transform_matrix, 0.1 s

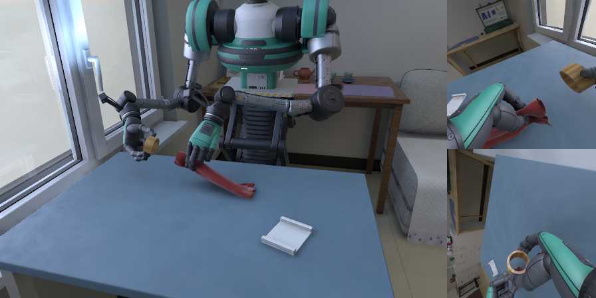R 490 -231 116, 37 93 -4, 51 -23 -83, 45, tips 15 15 124, 24 75 125, 6 75 125, -10 42 56, -22 42 51. L 491 -98 66, 1 -33 -94, -100 -4 1, 1, tips 14 -33 126, 23 -50 125, 7 -50 127, -10 -43 56, -22 -42 51. Base. Camera 1291 264 478, -88 -29 -39, -30 95 -3
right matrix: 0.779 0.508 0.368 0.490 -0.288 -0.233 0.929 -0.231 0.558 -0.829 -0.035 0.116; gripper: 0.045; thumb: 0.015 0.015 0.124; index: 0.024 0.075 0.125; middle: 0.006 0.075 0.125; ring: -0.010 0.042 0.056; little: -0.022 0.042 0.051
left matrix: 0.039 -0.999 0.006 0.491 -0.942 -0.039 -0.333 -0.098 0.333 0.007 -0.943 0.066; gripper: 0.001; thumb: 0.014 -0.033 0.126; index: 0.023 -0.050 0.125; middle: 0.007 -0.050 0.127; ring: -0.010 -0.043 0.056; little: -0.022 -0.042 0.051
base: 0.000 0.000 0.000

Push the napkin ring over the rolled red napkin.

right matrix: 0.781 0.501 0.373 0.486 -0.300 -0.222 0.928 -0.214 0.547 -0.837 -0.024 0.103; gripper: 0.030; thumb: 0.016 0.033 0.121; index: 0.023 0.067 0.124; middle: 0.006 0.065 0.122
left matrix: 0.039 -0.999 0.006 0.491 -0.942 -0.039 -0.333 -0.098 0.333 0.008 -0.943 0.066; gripper: 0.000; thumb: 0.016 -0.052 0.120; index: 0.023 -0.045 0.124; middle: 0.005 -0.041 0.122; ring: -0.011 -0.043 0.056
